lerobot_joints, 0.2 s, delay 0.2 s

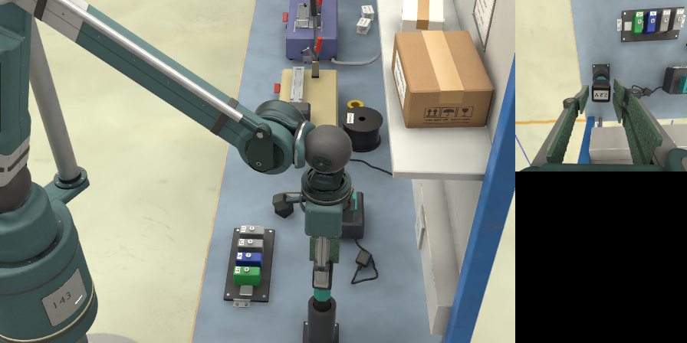R joints -16 19 120 0 90 -10, 768 210 250, 0 0 -100, -44 90 0, 55. Torso joints 108. Camera 1208 -569 1296, -45 60 -66, 82 58 -4
{"j1.pos": -16.0, "j2.pos": 19.2, "j3.pos": 120.3, "j4.pos": -0.2, "j5.pos": 90.0, "j6.pos": -10.2, "grip.pos": 34, "t1.pos": 108.3}

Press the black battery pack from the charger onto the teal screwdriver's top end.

{"j1.pos": -16.0, "j2.pos": 17.6, "j3.pos": 117.1, "j4.pos": -0.2, "j5.pos": 89.9, "j6.pos": -10.2, "grip.pos": 34, "t1.pos": 108.3}
